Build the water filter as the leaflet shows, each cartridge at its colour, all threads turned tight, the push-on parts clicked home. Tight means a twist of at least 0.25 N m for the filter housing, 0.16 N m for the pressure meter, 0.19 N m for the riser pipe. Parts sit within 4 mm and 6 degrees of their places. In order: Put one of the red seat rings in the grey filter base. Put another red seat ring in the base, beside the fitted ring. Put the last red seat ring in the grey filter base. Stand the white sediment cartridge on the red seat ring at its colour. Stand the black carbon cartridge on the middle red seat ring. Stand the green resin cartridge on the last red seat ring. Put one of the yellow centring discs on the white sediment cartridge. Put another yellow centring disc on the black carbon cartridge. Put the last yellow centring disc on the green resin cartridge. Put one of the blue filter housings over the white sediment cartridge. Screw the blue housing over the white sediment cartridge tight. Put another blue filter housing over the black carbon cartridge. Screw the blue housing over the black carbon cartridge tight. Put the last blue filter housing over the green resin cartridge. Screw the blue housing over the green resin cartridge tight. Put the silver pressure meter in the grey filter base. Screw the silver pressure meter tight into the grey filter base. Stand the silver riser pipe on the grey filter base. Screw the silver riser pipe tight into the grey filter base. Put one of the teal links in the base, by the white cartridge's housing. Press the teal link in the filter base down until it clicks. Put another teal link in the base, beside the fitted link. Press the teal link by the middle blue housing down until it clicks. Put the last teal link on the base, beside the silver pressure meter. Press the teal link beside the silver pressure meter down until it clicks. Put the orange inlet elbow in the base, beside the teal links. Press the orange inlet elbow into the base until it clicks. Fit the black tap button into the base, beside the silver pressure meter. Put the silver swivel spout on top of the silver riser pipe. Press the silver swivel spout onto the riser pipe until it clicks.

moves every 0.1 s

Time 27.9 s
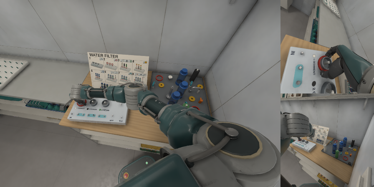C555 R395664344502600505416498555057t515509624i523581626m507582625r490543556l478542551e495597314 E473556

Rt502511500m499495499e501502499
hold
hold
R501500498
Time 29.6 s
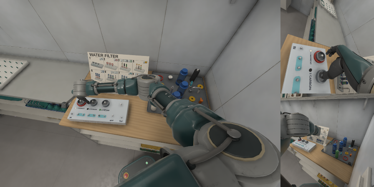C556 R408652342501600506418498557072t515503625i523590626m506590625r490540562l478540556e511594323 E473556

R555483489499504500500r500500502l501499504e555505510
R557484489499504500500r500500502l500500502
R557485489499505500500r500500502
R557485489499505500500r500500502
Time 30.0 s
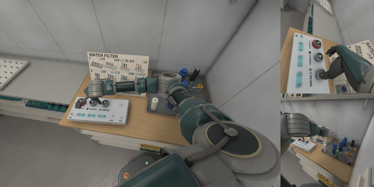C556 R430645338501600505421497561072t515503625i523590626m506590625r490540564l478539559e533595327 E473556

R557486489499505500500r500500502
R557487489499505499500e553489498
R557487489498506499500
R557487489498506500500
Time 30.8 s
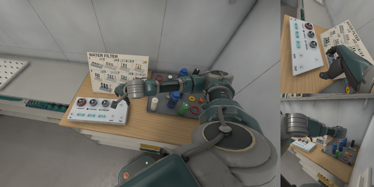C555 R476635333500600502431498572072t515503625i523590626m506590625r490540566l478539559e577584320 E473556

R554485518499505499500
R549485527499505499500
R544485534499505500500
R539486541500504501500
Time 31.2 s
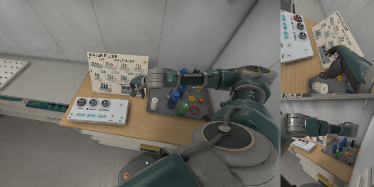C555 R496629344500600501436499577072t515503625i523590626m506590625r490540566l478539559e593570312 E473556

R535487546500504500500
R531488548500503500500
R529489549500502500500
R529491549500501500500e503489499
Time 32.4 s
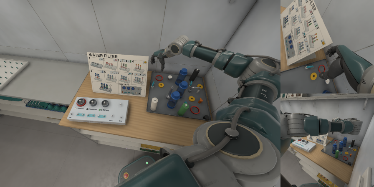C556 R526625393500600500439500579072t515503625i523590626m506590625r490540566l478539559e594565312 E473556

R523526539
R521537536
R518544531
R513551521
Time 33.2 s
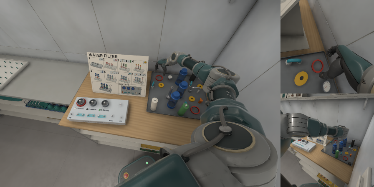C556 R536662413499600500439499580072t515503625i523590626m506590625r490540566l478539559e574584320 E473556

R500530497
R500514498
hold
hold
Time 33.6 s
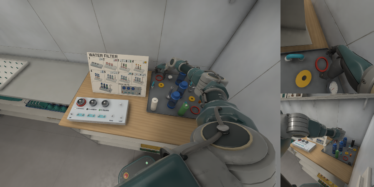C556 R537670413499600501439499580072t515503625i523590626m506590625r490540566l478539559e570589321 E473556

hold
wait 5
R499497498
hold
hold
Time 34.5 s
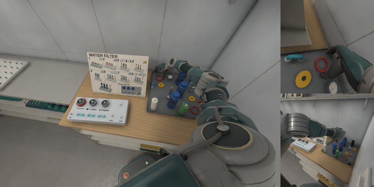C556 R537670413499600501440499580072t515503625i523590626m506590625r490540566l478539559e570589321 E473556

hold
R499502497499500500500
R498507496
R497510496
R499512496
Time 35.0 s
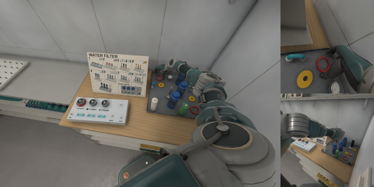C556 R536672413499600500439500580072t515503625i523590626m506590625r490540566l478539559e568590321 E473556

R500511497
R499509497
R499504498500500500500
hold
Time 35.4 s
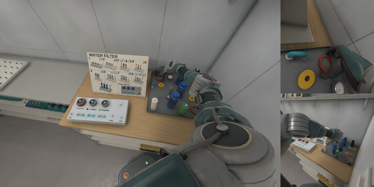C556 R536676412499600500440500580072t515503625i523590626m506590625r490540566l478539559e565593321 E473556

hold
R500500497t500502500i500499500m501497500
Rt500507500i500493500m501491500
Rt500511500i500489500m500488500
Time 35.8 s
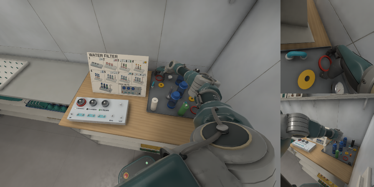C556 R536676413499600500440499580068t515505625i523588626m507588625r490540566l478539559e565593321 E473556

Rt500511500i500489500
R499500498t500499500i500496500m499500500
Rt500501500i500501500m500499500
Rt500506500i500499500m500497500r500500499l501500499
R500499497t500511499i500498499m500495499r500500497l501500497
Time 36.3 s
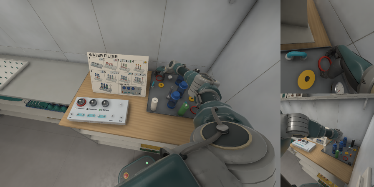C556 R536676413499600500439499580059t515508625i524581626m506582625r490540566l479539559e564593321 E473556

R500491497e506493502
R500480498i500495499m500494499r500500497
R500462499500498500500t500509500m500493499r500500497l500500498
R499450497500495500500l500500498
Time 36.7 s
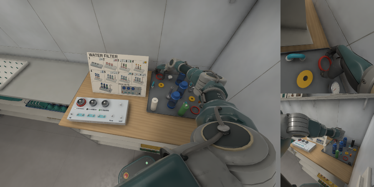C556 R536670412499600499439500579057t515509624i524581625m506582625r490540562l479540556e570588321 E473556

R499441497500493500500r500500497l500500498
R498440497500491500500t501511499i499496500r500500497l500501498
R497440497500490500500
R496441496499490501500r500501498l500501498e510476502
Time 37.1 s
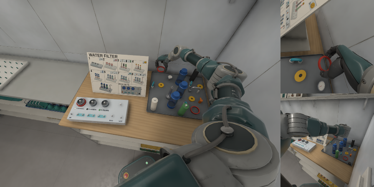C556 R536647412500600500430500571057t515509624i524581625m506581625r490540559l479540553e579578320 E473556

R495440495499490501500
R494441493500489500500
R491442490500488500500t500510500r500501498l500501498
R488443487500488500500
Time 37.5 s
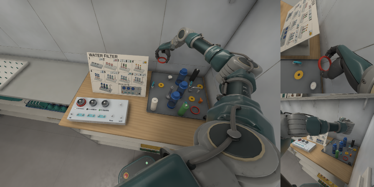C556 R534623410499600500420500560057t516509624i524581625m506581625r490541557l478541552e583569320 E473556

R482449482499487500500
R476457477499487500500r499502499
R471473472499488500500
R467487468500489500500e504496498
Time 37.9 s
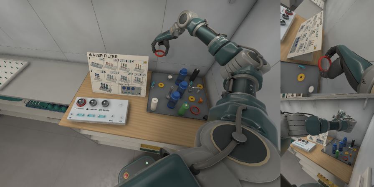C556 R525606402500600499411500545057t516509624i524581625m506581625r490543556l478542551e585565320 E473556

R463498465500488500500e502499499
R460501464500487501500e499501501
R457503464499486500500
R455503463499486500500
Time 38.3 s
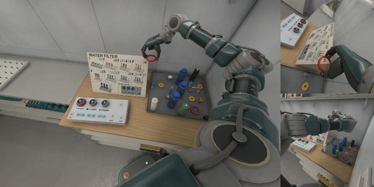C556 R512606390500600500405500531057t516509624i524581625m506581625r490543556l478542550e585565320 E473556

R452503464500486500500
R452503464500486501500t499510499m501494499
R451504466500485500500
R451504467500485500500e476507514
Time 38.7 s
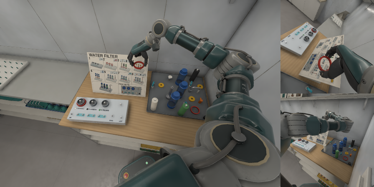C556 R492608374500600499400500509057t515509624i524580625m506581625r490543556l478542550e579568324 E473556

R449503469500485500500e472506515
R448502470499486501500e469507515
R447503472499486500500
R447504473500487500500
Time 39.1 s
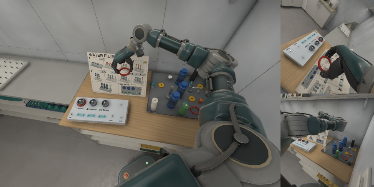C556 R471609362500600498401500489057t515509624i524580625m507581625r490543556l478542550e567571330 E473556

R446503475500487500500
R446503476500487501500
R445503477500488501500
R445503478501488500500e449501508
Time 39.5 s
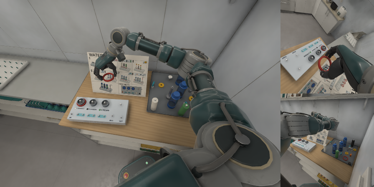C556 R450611352500600498404499471057t515509624i524580625m507581625r490543556l478542550e548574334 E473556

R445503480501489500500
R445505482500490500500
R450515484500491500500t501511500
R457526487500491501500
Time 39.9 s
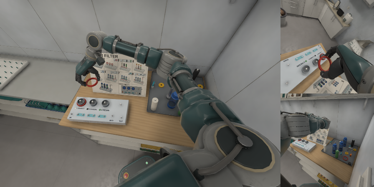C556 R431612346501600498409500459057t515509624i524580625m507581625r490543556l478542550e527575335 E473556

R467540490501492501500
R476549492501493501500
R484555493501495500500e475520487
R489557495500497500500e480520486
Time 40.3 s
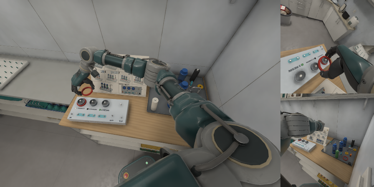C556 R418632342500600499414500449057t515509624i524580625m507581625r490543556l478542550e514582330 E473556

R494556497
R498554498
R499541498
R500529498
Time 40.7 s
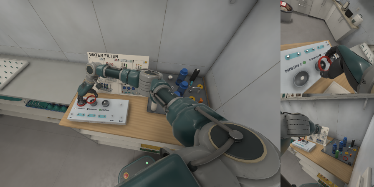C556 R417653341501600498415499448057t515509624i524580625m507581625r490543556l478542550e509590324 E473556

R500514499
R500505498
hold
hold
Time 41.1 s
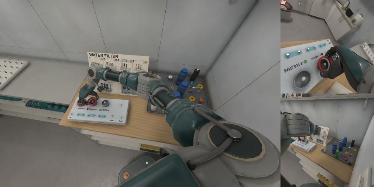C556 R417657341500600498415499448057t515509624i524580625m507581625r490543556l478542550e508592323 E473556

R500499499
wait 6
R500500499
hold
Rt502510500
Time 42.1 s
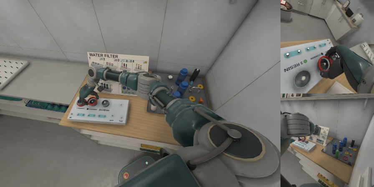C556 R417657342500600499415499448057t515509624i524580625m507581625r490543556l478542550e508592323 E473556

R500500498
hold
hold
R500500498502500500500t499511499
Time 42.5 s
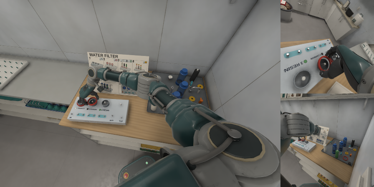C556 R417657342500600499415499448057t517509625i524580625m507581625r490543556l478542550e508592323 E473556

R500500498505500501500
R500501498506500501500
R500503498
R500505498
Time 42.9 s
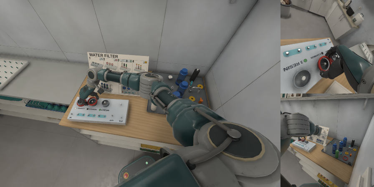C556 R417658342499600504415502448057t516509624i524580625m507581625r490543556l478542550e510593324 E473556

R500506498
R500506498
R500505498
R500505498
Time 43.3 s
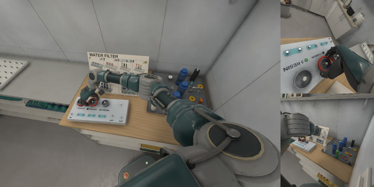C556 R417660341499600504415501448057t515509624i524580625m507581625r490543556l478542550e509594323 E473556

R500505499
R500506499
R499505498
R499505498
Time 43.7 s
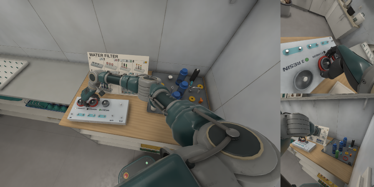C556 R416663341499600504415501448057t515509624i524580625m507581625r490543556l478542550e508595322 E473556

R500505499
R500505499
R500505498
R500506498
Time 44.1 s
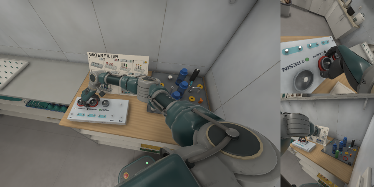C555 R416664342499600504415501448057t515509624i524580625m507581625r490543556l478542550e507595321 E473556

R500499499
hold
hold
hold
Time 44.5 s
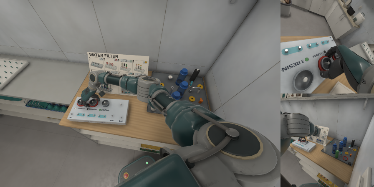C556 R416664342499600504415501448057t515508624i524580625m507581625r490543556l478542550e507595321 E473556

hold
hold
R501500498t501505500i500498500m500497499
Rt500499500i500499500m500499500
Ri500501500m500501500
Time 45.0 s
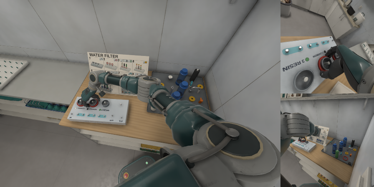C556 R417664342499600504415501448058t516508624i524580625m507581625r490543556l478542550e508595321 E473556

R500498499t500499500i500502500m500502500
R501491499t500498500i500503500m500503500
R504482500t500497500i500503500m500503500
R515474504500500501500t500495500i500508500m500507500r500498504l500499503
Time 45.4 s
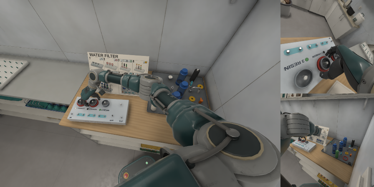C556 R418659342499600504415501448065t515505624i524584625m507585625r490543556l478542551e510594323 E473556

R528470509501500503500t500497500
R541472515501503505500t500499500r500498507l501498506
R549476518502506506500l500499503e560496510
R554481519502513507500r500500504e568497505
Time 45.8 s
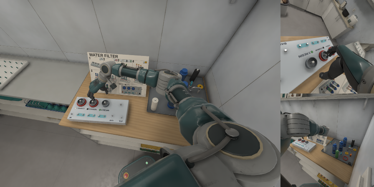C556 R434649349492599507412497453072t515503624i524590625m507590625r490540563l478540556e529593328 E473556

R555484519502519509500r500500502l500500502e572497498
R554488517502523510500r500500502
R551490517502524511500r500500502
R548492516502524511500l501500502
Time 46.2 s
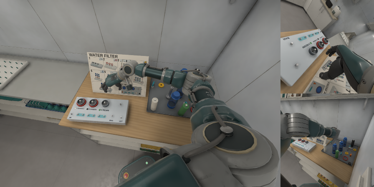C556 R455644357481597514403484483072t515503624i524590625m507590625r490540565l478540558e558591325 E473556

R546493516502524511500
R543494515502524511500
R542495514501524510500l500499501
R540495512501524510500
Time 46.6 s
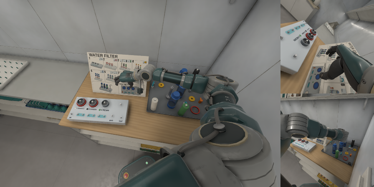C556 R472642365474594523406470515072t515503624i524590625m507590625r490541566l479539560e578589316 E473556

R539495511501524510500
R538495509500523511500
R537495508500523511500
R537496506500523510500
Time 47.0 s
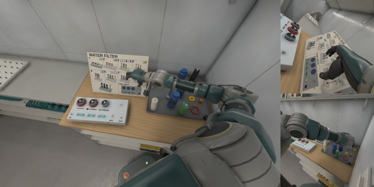C556 R487640369469589532421457544072t515503624i524590625m507590625r490541566l478539560e590591304 E473556

R537496504499524509500
R537496503498524509500
R537496501498524509500
R538496499498524509500
